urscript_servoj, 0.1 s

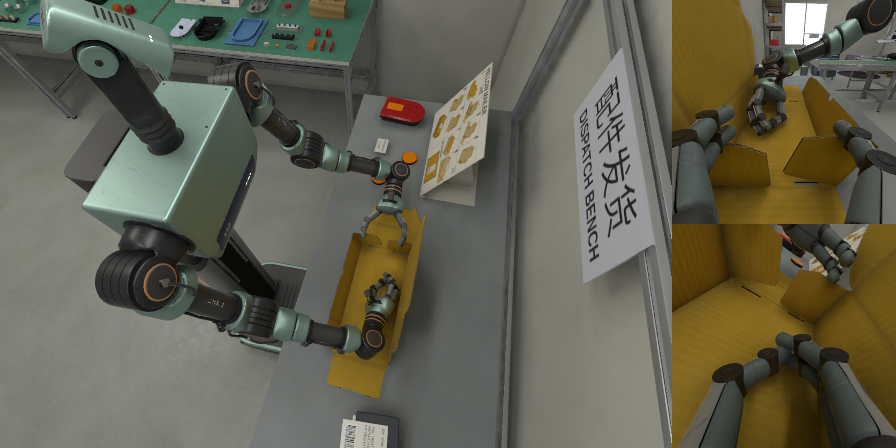R joints 14 -5 53 69 -76 -52, 475 26 20, 8 94 -34, 85 12 52, 0, tips 0 -1 142, 12 0 146, -12 4 147. L joints 14 14 56 94 -99 -23, 443 132 95, -5 -99 -12, -100 6 -3, 103, tips 0 61 145, 12 -59 147, -12 -60 147. Torso joints 800. Base. Camera 485 -343 1076, -18 44 -88, 97 22 -9
servoj([0.2472, -0.0844, 0.9335, 1.2016, -1.3185, -0.9073]) # right
rq_move(255) # right
set_thumb([0.000, -0.001, 0.142]) # right
set_index([0.012, 0.000, 0.146]) # right
set_middle([-0.012, 0.004, 0.147]) # right
servoj([0.2407, 0.2454, 0.9724, 1.6455, -1.7194, -0.3990]) # left
rq_move(46) # left
set_thumb([0.000, 0.061, 0.145]) # left
set_index([0.012, -0.059, 0.147]) # left
set_middle([-0.012, -0.060, 0.147]) # left
set_torso([0.800])
set_base([0.000, 0.000, 0.0000])

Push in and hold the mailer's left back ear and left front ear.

servoj([0.2552, -0.0852, 0.8907, 1.1904, -1.3051, -0.9161]) # right
set_thumb([0.000, 0.013, 0.134]) # right
set_index([0.012, -0.015, 0.138]) # right
set_middle([-0.012, -0.016, 0.137]) # right
servoj([0.2604, 0.2337, 0.9478, 1.6271, -1.7132, -0.4214]) # left
rq_move(77) # left
set_thumb([0.000, 0.055, 0.145]) # left
set_index([0.012, -0.048, 0.147]) # left
set_middle([-0.012, -0.047, 0.147]) # left
set_torso([0.799])
set_base([0.000, 0.000, -0.0004])
